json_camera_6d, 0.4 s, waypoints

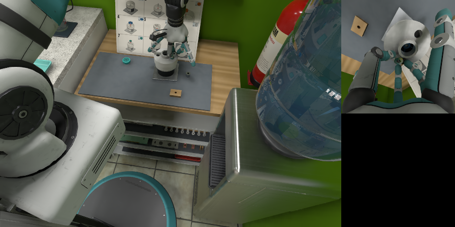R 16 -268 871, -1 51 86, 40 -78 47, 29, tips 0 -22 146, 104 -34 137, 14 19 147, -13 18 146, -102 -33 138. Base. Camera 704, 2 -55 -83
{"arm": {"position": [0.016, -0.268, 0.871], "rotation": [-0.914, -0.354, 0.197, 0.405, -0.783, 0.472], "gripper": 0.029, "thumb": [0.000, -0.022, 0.146], "index": [0.104, -0.034, 0.137], "middle": [0.014, 0.019, 0.147], "ring": [-0.013, 0.018, 0.146], "little": [-0.102, -0.033, 0.138]}, "base": [0.000, 0.000, 0.000]}

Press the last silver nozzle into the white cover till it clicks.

{"arm": {"position": [0.017, -0.270, 0.868], "rotation": [-0.914, -0.354, 0.197, 0.405, -0.783, 0.472], "gripper": 0.032, "thumb": [0.000, -0.024, 0.147], "index": [0.112, -0.037, 0.130], "middle": [0.014, 0.020, 0.147], "ring": [-0.014, 0.019, 0.147], "little": [-0.112, -0.036, 0.130]}, "base": [0.000, 0.000, 0.000]}
